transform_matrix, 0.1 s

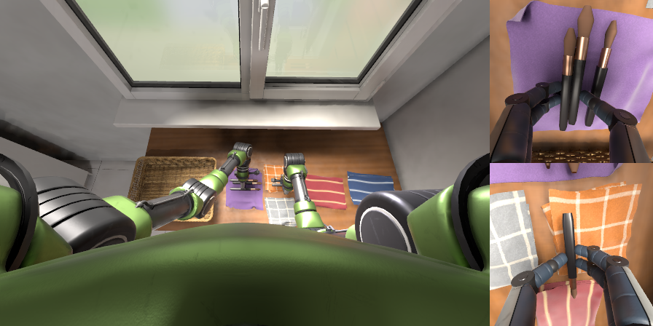R 335 -211 54, 12 0 -99, 99 0 12, 10, tips 0 -14 145, 12 13 146, -12 12 147. L 364 10 25, -7 0 -100, -100 2 7, 25, tips 0 20 145, 12 -22 146, -12 -22 147. Base. Head 0 69. Camera 89 -1 1016, 36 0 -93, 0 -100 0
right matrix: -0.001 0.993 0.119 0.335 1.000 0.001 0.001 -0.211 0.001 0.119 -0.993 0.054; gripper: 0.010; thumb: 0.000 -0.014 0.145; index: 0.012 0.013 0.146; middle: -0.012 0.012 0.147
left matrix: -0.015 -0.998 -0.068 0.364 -1.000 0.015 0.003 0.010 -0.002 0.068 -0.998 0.025; gripper: 0.025; thumb: 0.000 0.020 0.145; index: 0.012 -0.022 0.146; middle: -0.012 -0.022 0.147
base: 0.000 0.000 0.000
head: -0.001 1.200

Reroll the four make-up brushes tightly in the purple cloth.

right gripper: 0.000; thumb: 0.000 -0.003 0.141; index: 0.012 0.002 0.143; middle: -0.012 0.000 0.142
left matrix: -0.015 -0.998 -0.068 0.363 -1.000 0.015 0.003 0.010 -0.002 0.068 -0.998 0.025; thumb: 0.000 0.021 0.145; index: 0.012 -0.023 0.146; middle: -0.012 -0.023 0.147
